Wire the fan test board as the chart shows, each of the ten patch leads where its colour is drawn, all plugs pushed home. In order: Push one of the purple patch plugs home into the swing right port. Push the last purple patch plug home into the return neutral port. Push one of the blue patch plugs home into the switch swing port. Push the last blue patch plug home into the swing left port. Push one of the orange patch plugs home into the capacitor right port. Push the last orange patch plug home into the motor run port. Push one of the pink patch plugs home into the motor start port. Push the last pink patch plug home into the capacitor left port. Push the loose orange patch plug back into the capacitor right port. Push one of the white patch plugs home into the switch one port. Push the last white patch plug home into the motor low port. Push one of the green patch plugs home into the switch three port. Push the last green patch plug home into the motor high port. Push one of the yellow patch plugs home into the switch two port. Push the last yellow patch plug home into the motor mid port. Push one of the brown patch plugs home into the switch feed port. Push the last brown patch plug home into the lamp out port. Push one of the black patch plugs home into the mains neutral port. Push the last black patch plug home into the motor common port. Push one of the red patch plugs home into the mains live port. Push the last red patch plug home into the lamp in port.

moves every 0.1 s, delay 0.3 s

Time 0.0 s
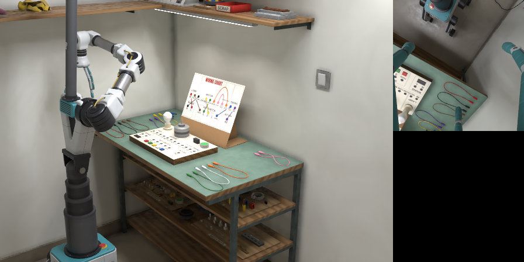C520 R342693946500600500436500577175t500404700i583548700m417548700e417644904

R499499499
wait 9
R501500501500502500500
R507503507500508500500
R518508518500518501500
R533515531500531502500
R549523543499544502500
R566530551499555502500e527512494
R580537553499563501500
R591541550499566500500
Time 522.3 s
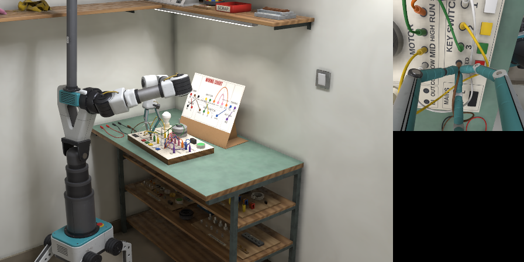C520 R430757963500600500402500483002t500493700i507505700m494504699e475667889

R499511499t500508497i490493496m507495497
R500514499t500509497i489492495m508495496
R500516499t500510497i488491495m510494496
R500517500
R500514500
R500514500m509495497
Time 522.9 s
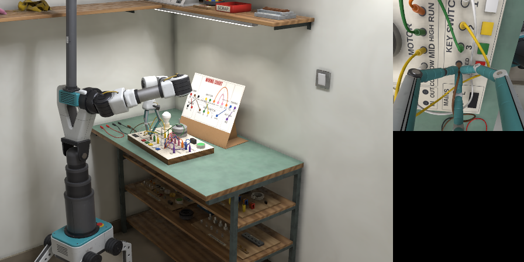C520 R430759963500600501402500483002t500494699i507505699m494504698e475668889

R500514500
hold
R499514500499500500500
hold
hold
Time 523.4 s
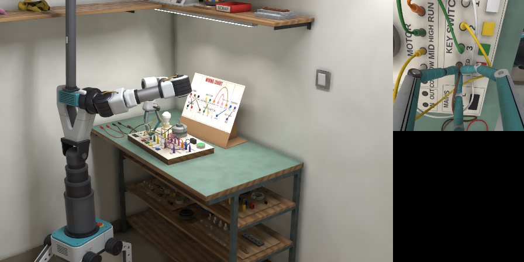C520 R430759963500600501401500483002t500494699i507505698m495503698e476669889

R499511499
R499508499i488492497
R499503499t500505498i492494498m504497499
R499497499t500496499i501499500m496502500
R499493499t500490500i507503501m491505501e499495494
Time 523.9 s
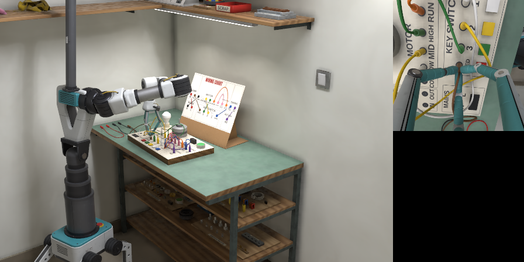C520 R430759963500600500402500483001t500494699i507505698m495503698e476669890

R499488500t500489501i508503501m490505502e499493493
R498479500t500493501i507503501
R498472500t500498500i502501500m497501500
R498463500
R498458500
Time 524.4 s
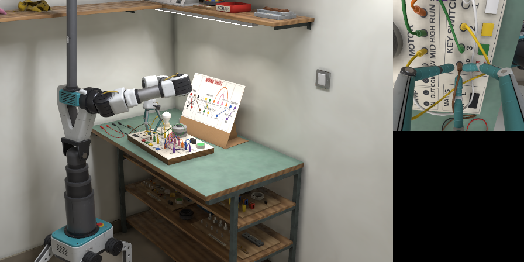C520 R430757963500600500402500483020t500483699i514508699m486508699e475667889

R498460499
R498467499m501500500
R499480500
hold
hold
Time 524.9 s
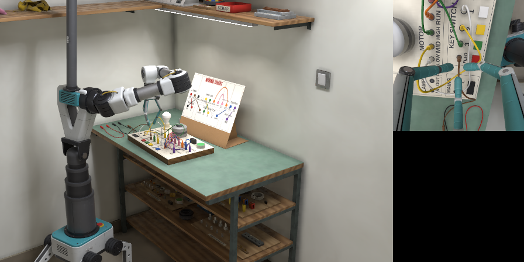C520 R430742963500600500402500483023t500482699i515509699m484509699e474663887

hold
R498494500
R497489501
R494483508500499500500
R491481515500497500500e496488512
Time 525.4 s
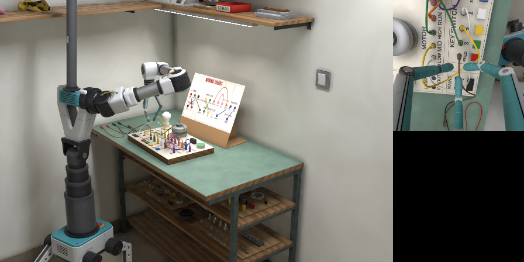C520 R430738964500600500401500483022t500482699i515509699m485509699e473661886

R486481525500492500500
R482483531500485500500
R479488537500475500500
R478493539500467500500
R478497539501459500500
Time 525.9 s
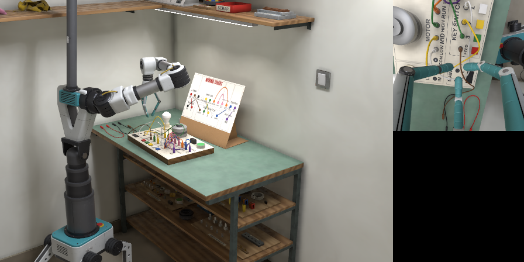C520 R427731969500600500403500477022t500482699i515509699m485509699e472657891

R479499538501455500500e491500539
R479499537501452500500e490503539
R480499536501451500500e489504538
R479499536501450500500
R480499535501450500500
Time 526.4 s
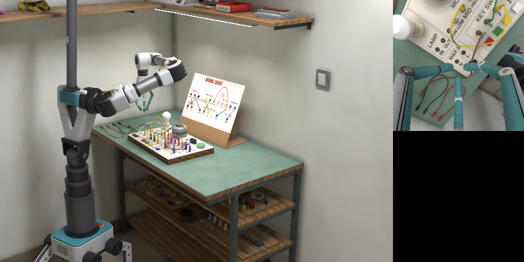C520 R418729987500600500433499425022t500482699i515509699m485509699e467654913

R480499535500451500500
R480499535500451499500
R480500536501451500500
R480499536501450500500e483508533
R480499536501450500500
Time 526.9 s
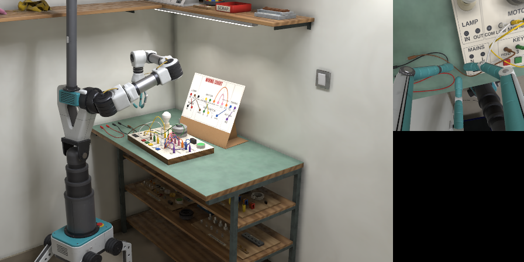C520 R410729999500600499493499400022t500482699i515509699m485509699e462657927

R479499536501450500500
R479499536501451500500
R480500535501451500500
R481501534501451499500
R481504532501450499500
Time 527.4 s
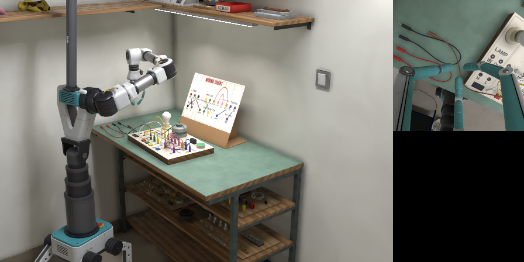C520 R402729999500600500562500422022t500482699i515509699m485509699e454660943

R483509529500450499500
R485516525500450500500
R489524520500451500500e488518516
R491531516501452500500e492520513
R492537513501456500500e494522511
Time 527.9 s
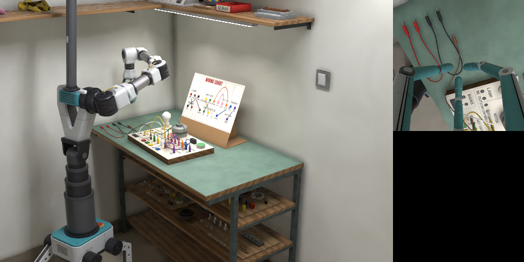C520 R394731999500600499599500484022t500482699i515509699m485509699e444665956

R492541512501461500500
R492541511500469500500
R493538510500477500500
R494531508500486500500
R495524506
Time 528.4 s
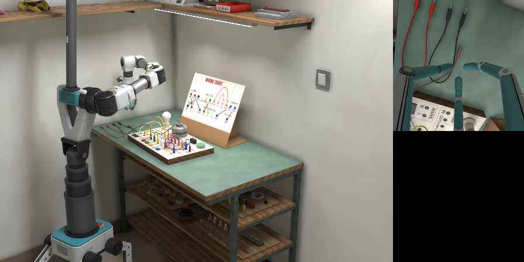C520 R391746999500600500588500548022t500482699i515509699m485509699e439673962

R497513504
R498506501
hold
hold
hold
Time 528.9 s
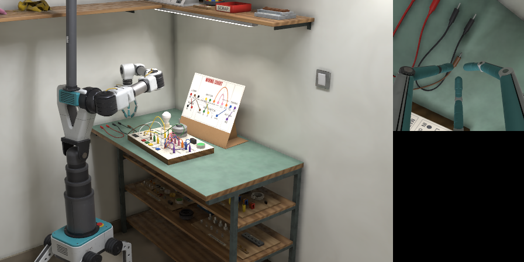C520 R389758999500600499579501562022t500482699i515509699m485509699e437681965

R499506500t500497500i503502500m496502500
R499514499t500493500i506504500m493504500
R500526498
R500533497
R500534497
R500529499501500499500
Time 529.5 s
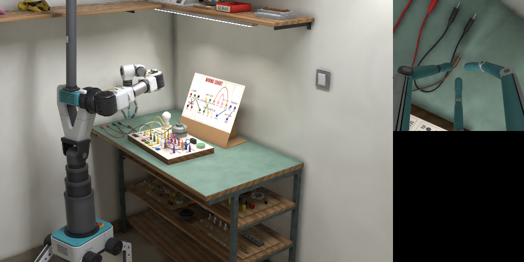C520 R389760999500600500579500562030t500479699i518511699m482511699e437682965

R499520499
R499511500
R499505499
hold
hold
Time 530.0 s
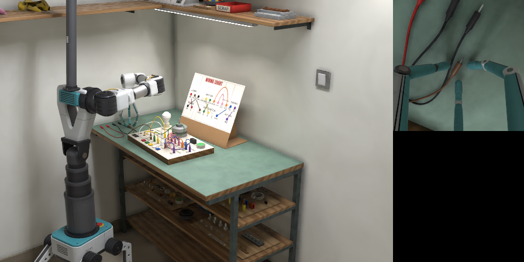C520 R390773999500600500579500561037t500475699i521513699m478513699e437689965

Rt500502500i498498500m502499500
Rt500504500i496497500m503498500
Rm503498500
R499500500t500504500i496498500m503498500
Rt500504500i496498500m503498500
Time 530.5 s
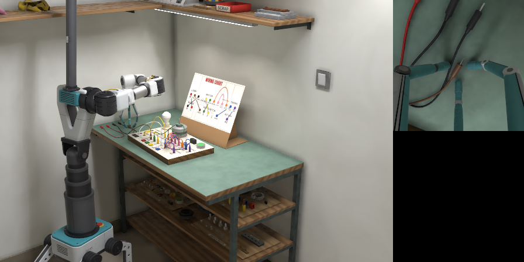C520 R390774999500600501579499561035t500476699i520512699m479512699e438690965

Rt500505500i496498500m503498500
Rt500505500i496498500m503498500
Rt500505500i496498500m503498500
Rt500505500i496498500m503498500
Rt500506500i496497500m503498500
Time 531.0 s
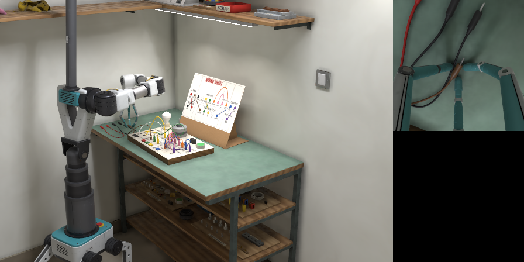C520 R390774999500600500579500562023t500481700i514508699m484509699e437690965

Ri496497500m503498500
Rt500507499i500499500m504498500
Rt500503499i501500500
Rm504498500
Rt500502499m504497500
